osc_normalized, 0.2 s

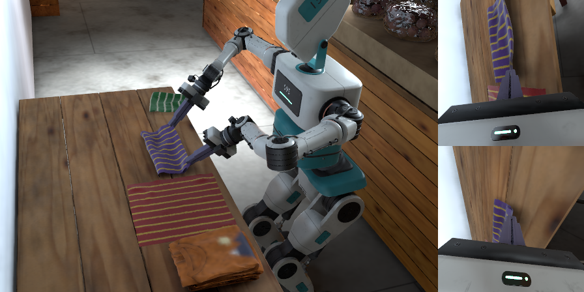R 484 -294 841, 68 20 -71, -73 0 -69, 2. L 486 -24 840, 64 -38 -67, -73 0 -69, 2. Base. Camera 929 1431 1864, -30 -79 -53, -95 32 6

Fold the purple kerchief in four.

[-0.086, -0.003, -0.061, 0.001, -0.034, 0.001, 0.96, -0.084, 0.002, -0.058, -0.001, -0.032, -0.001, 0.95, 0.000, 0.000, 0.000]
